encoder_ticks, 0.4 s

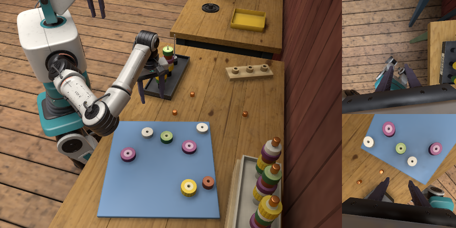R joints 121 81 -96 120 -73 109 -44, 336 -370 136, 1 1 -100, -100 7 -1, 68. L joints 139 51 -93 121 -45 103 -54, 283 193 239, 1 0 -100, 79 -62 1, 40. Torso joints 379. Base. Camera 76 -1103 870, 29 62 -73, 91 -42 0
3429,2968,959,3410,1222,3283,1542,68,3634,2623,986,3419,1533,3218,1436,40,379,0,0,2048

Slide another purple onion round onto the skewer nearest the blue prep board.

3403,3181,977,3455,1140,3329,1370,68,3634,2623,986,3420,1533,3218,1436,40,379,0,0,2048
